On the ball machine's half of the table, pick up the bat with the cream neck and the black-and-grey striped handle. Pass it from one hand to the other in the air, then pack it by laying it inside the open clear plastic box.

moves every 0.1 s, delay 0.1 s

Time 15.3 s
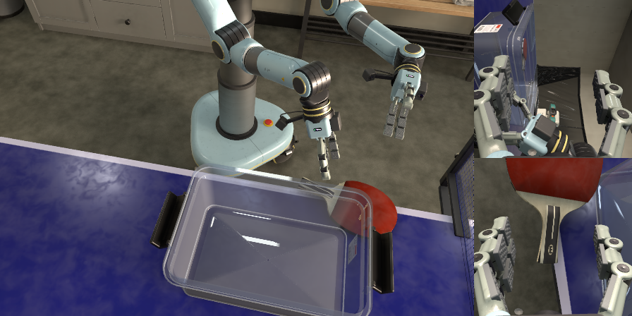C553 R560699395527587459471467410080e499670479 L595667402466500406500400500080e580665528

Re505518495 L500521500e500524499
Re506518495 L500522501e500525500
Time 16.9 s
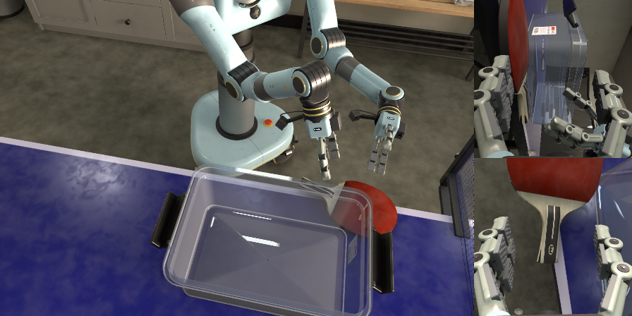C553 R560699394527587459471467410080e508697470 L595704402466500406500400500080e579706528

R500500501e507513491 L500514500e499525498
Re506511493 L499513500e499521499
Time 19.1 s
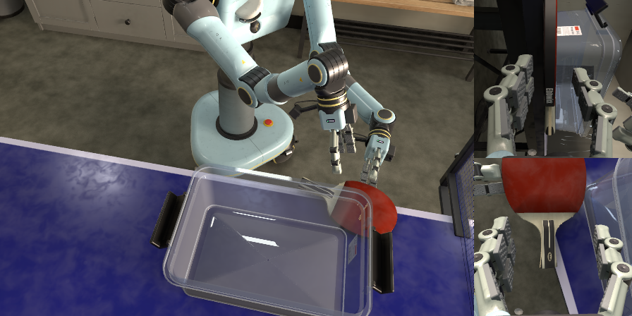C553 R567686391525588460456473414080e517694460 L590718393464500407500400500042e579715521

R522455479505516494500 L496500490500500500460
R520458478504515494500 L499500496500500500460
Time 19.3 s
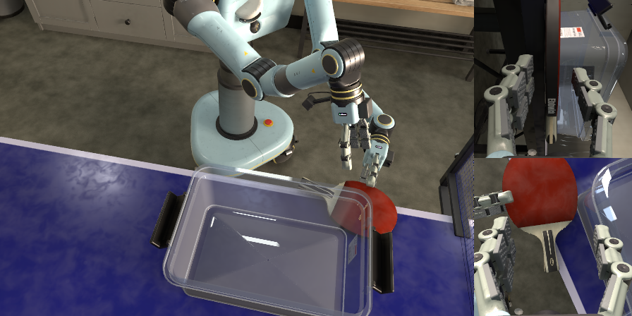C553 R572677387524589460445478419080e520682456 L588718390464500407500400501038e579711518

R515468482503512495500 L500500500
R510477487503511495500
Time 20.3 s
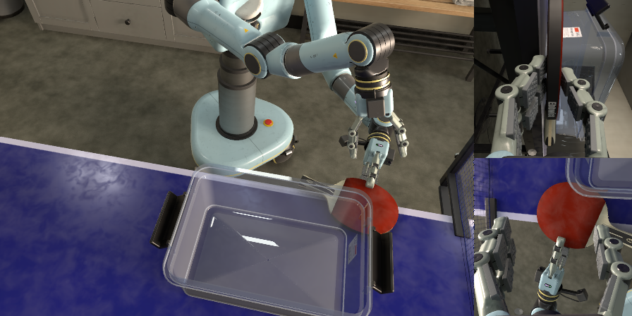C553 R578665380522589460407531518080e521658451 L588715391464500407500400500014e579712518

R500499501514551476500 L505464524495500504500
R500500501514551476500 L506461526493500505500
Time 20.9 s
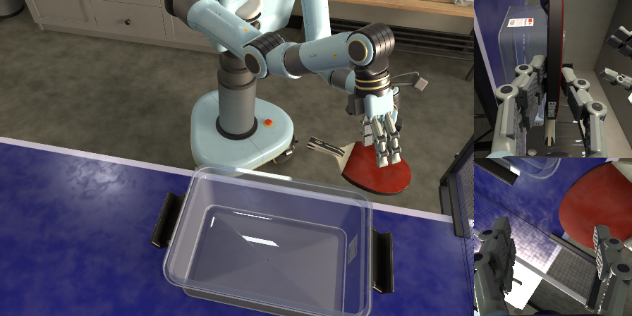C553 R578665380523589461494542591080e521658451 L592693405465487407507401511014e576720526

R500500500508532485500 L507471470493499505500
R500500500506523490500 L506480462494499504500
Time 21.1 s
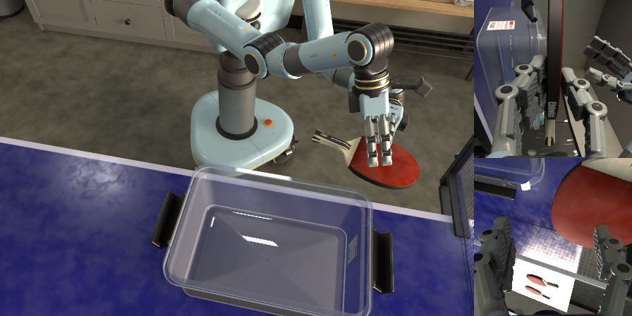C553 R578665380523589461524534591080e521659451 L594686401466481408512402516014e578718523

R500499500503513495500 L505485460495499503500
R500499501501505498500 L505487463496499503500
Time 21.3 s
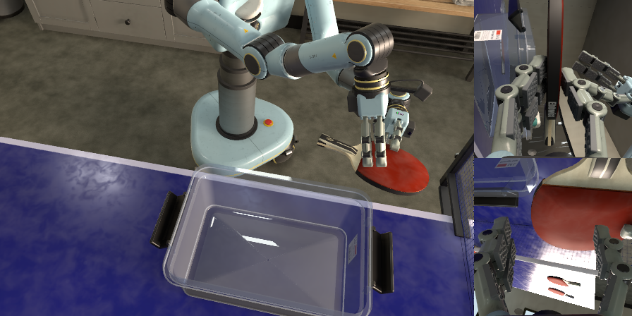C553 R578665380522589460538529588080e521659451 L595683392467476409514403520014e581711518

R500499501 L504490472498499502500
L503493481499499502500
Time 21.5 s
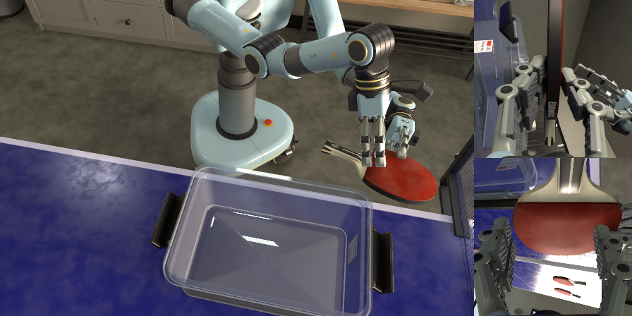C553 R578665380522589460541529587080e521659451 L596681385468473409515404523014e584703512

L501496491
hold
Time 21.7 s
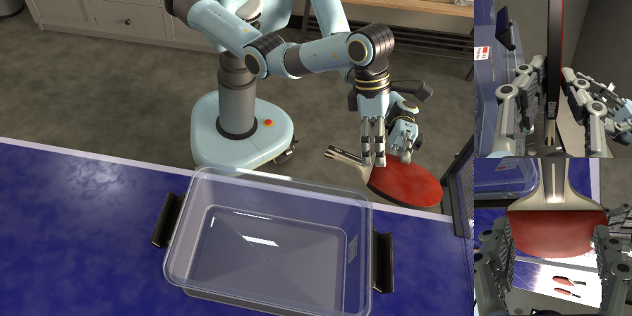C553 R578665380522589460540529587080e521659451 L596680382468473409516404523014e586696509

L499499500
L499498500499500500500
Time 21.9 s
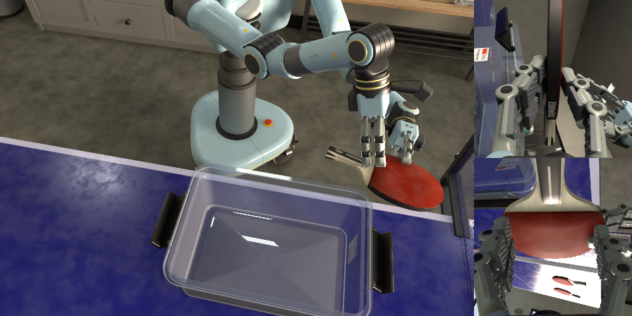C553 R578665380522589460540529587080e521659451 L596680382469473409516404523014e586695508

hold
hold
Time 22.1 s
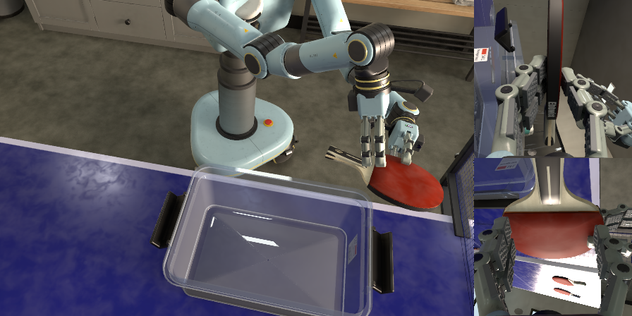C553 R578665380522589460540529587080e521659451 L596679381469473409516404523014e586695508

L500499501
hold
R499499501
R499499502
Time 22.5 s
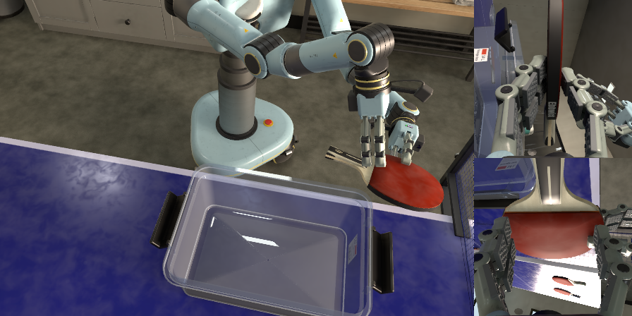C553 R578665380522589460540529587080e521659451 L596680381468473409516404523014e586695508

hold
hold
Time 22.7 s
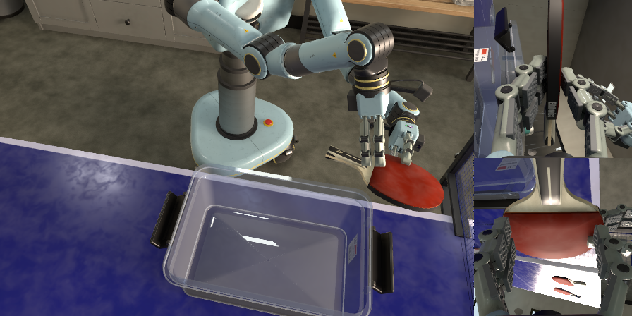C553 R578665380522589460540529587080e521659451 L596680381468473409516404523014e586695508

hold
R494501502501501502470
R488503504503502505500
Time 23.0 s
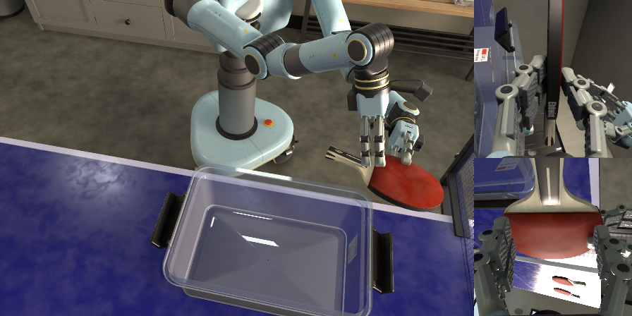C553 R578665380522589460540529587080e521659451 L596680381468473409516404523014e586695508

R479507507505503509500
R474510507506503512500
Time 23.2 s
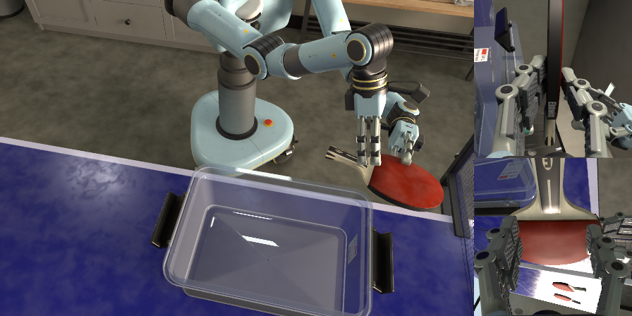C553 R575666381518591462540528587061e521659451 L596680381468473409516404523014e586695508

R478516504506503513500
R486519500505503512500
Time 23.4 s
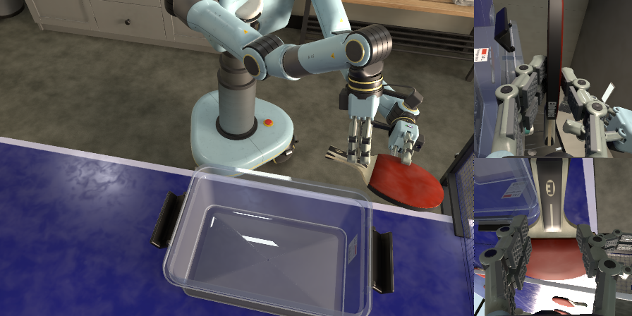C553 R569669382509594466540528587050e520660451 L596680381468473409516404523014e586695508

R493517498504503509500
R497513498503502506500
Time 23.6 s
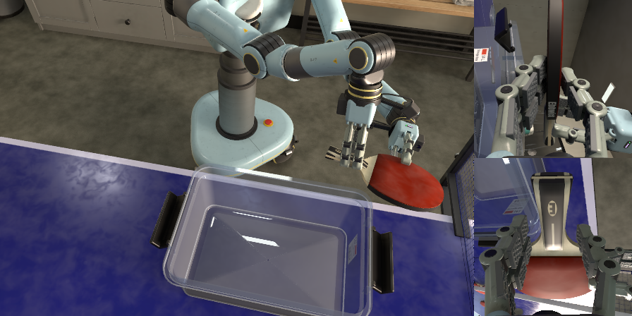C553 R567673382501595469539528587050e520658451 L596680381469473409516404523014e586695508

hold
R499502500500501501500
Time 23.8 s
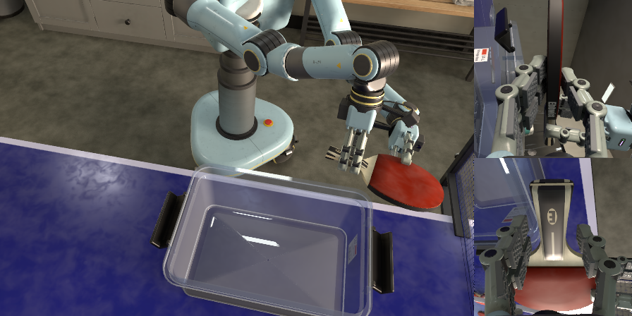C553 R567675381497596471540528587050e520656451 L596680381469473409516404523014e586695508

hold
R500499501500500500460
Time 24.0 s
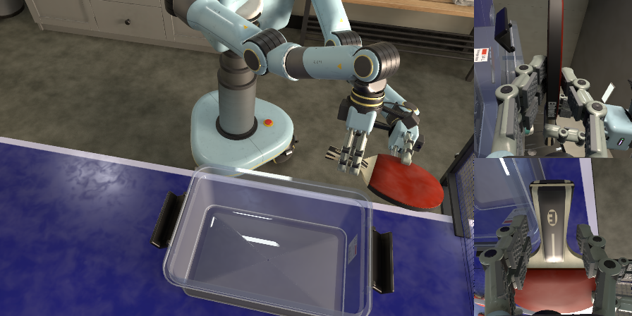C553 R567675381496596471540528587050e520655451 L596680381468473409516404523014e586695508

R500499501500500500460
R500499501500500500460
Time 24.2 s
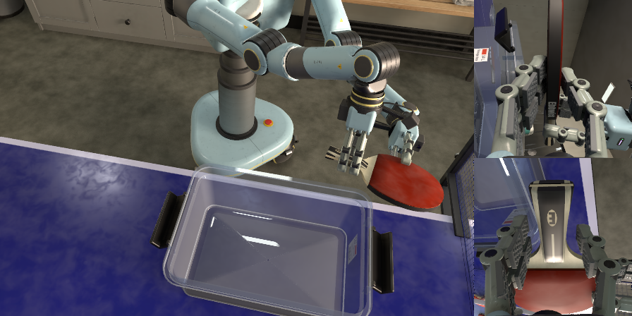C553 R567675381496596471540528587046e521655451 L596680381468473409516404523014e586695508

R500499501500500500460
hold
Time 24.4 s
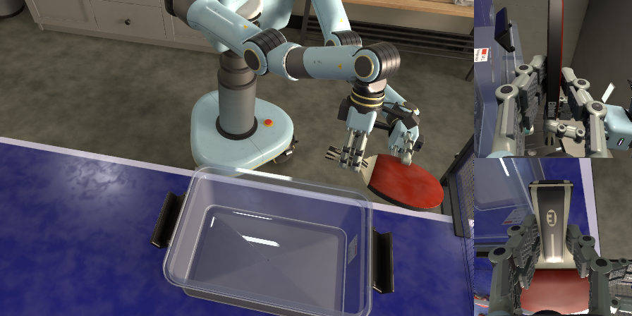C553 R567675381496596471540528587025e521655451 L596680381468473409516404523014e586695508

hold
L499499501500500500522
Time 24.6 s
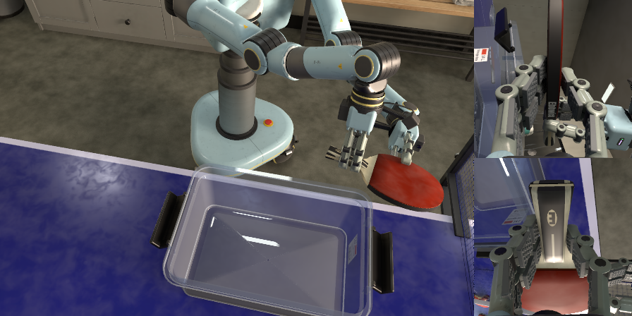C553 R567675381496596471540528587025e521655451 L596679381469473409516404523014e586695508

hold
hold
